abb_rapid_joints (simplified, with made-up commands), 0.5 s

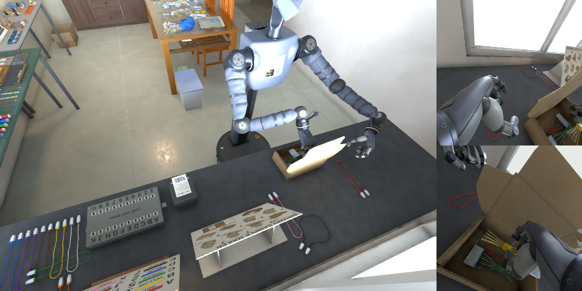R joints 44 11 -66 101 5 -92 67, 524 32 112, 10 0 -99, 99 0 10, 5, tips 17 33 106, 18 59 108, 6 46 63, -10 43 56, -22 42 51. L joints 42 37 -28 65 96 -60 0, 647 227 158, -14 -76 -64, -98 18 0, 38, tips 15 -10 115, 15 -84 116, 6 -43 74, -10 -40 66, -21 -39 60. Torso joints 729. Base. Camera 929 -693 1012, -55 25 -80, 39 92 2
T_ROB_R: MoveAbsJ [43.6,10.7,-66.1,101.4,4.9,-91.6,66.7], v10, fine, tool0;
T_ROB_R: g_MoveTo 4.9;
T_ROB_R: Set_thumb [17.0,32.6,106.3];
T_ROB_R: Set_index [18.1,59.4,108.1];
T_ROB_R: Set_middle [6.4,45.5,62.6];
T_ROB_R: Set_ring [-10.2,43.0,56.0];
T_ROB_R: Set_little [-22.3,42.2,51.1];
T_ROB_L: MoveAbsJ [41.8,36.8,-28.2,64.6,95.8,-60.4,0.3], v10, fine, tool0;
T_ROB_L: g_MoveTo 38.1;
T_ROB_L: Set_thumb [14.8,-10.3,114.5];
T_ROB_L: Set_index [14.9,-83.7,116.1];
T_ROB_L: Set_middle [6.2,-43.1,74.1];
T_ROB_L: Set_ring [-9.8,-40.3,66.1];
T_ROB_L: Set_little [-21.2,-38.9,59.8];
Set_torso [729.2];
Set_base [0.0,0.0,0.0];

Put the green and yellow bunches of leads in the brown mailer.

T_ROB_R: MoveAbsJ [39.0,10.5,-69.7,90.9,-0.2,-80.0,70.5], v200, fine, tool0;
T_ROB_R: g_MoveTo 0.0;
T_ROB_R: Set_thumb [16.3,34.5,104.4];
T_ROB_R: Set_index [18.8,53.3,105.0];
T_ROB_R: Set_middle [6.5,44.8,63.4];
T_ROB_R: Set_ring [-10.5,42.5,55.7];
T_ROB_R: Set_little [-21.9,42.2,51.1];
T_ROB_L: Set_thumb [14.8,-10.2,114.5];
T_ROB_L: Set_index [14.9,-83.6,116.2];
T_ROB_L: Set_middle [6.2,-43.5,73.5];
T_ROB_L: Set_ring [-9.8,-40.4,66.1];
T_ROB_L: Set_little [-20.9,-38.8,59.9];
Set_base [0.2,0.0,0.0];
